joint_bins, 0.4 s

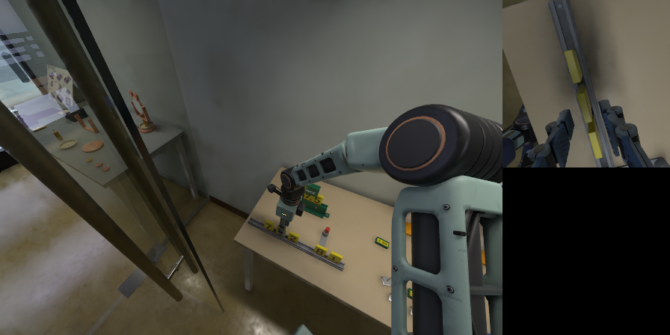R joints -33 46 23 104 -29 36 -33, 337 380 887, 0 -1 -100, 96 29 -1, 37. Torso joints 434. Base. Camera -23 194 1575, 50 52 -69, 72 -70 0

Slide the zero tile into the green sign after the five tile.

124 139 122 126 123 118 132 48 128 128 128 128
